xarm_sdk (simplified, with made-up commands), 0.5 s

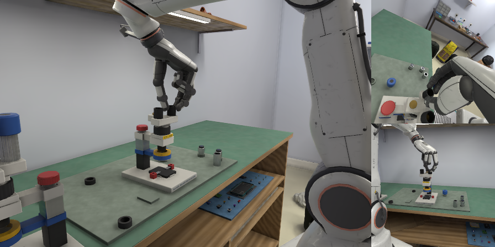R 560 40 249, 8 2 -100, -5 -100 -2, 19, tips 23 47 177, 33 89 178, 9 84 177, -14 61 79, -31 59 72. Base. Camera -117 462 359, 80 -56 -21, -57 -82 1
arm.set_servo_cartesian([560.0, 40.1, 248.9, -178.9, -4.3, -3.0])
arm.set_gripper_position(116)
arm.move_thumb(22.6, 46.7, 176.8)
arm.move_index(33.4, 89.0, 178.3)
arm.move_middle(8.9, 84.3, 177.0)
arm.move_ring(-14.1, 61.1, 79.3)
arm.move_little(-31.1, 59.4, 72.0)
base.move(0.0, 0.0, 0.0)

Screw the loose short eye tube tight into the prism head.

arm.set_servo_cartesian([560.1, 39.6, 247.9, -179.0, -3.3, -2.9])
arm.set_gripper_position(155)
arm.move_thumb(23.7, 43.4, 176.3)
arm.move_index(34.0, 92.1, 177.5)
arm.move_middle(8.9, 87.7, 177.1)
arm.move_ring(-14.3, 61.5, 79.0)
arm.move_little(-30.5, 59.4, 72.0)
base.move(-0.1, 0.0, 0.0)
